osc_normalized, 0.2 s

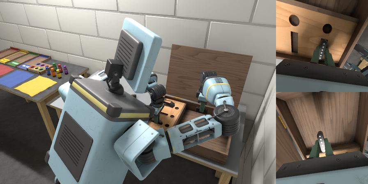R 579 -197 155, 0 1 -100, -94 -35 -1, 17. L 386 -22 73, 0 0 -100, -94 -34 0, 17. Base. Camera -277 -628 891, 54 63 -56, 74 -67 -3

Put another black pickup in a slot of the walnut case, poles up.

[0.000, 0.000, 0.000, 0.000, 0.000, 0.000, 1.00, 0.000, 0.000, 0.000, 0.000, 0.000, 0.000, 0.27, 0.000, 0.000, 0.000]
